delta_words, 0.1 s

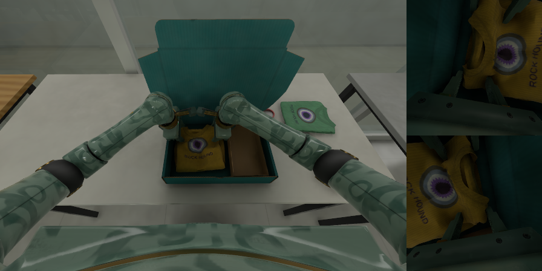R 46 527 352, -21 95 24, -1 -24 97, 52. L -88 528 352, 20 95 24, 1 24 -97, 52. Base. Head 0 57. Camera 565, 0 84 54, 100 0 0

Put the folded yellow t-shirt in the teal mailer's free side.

R right 1 away 6 tipaway 0 L left 1 up 1 away 6 tipaway 1 B500500500 E500499
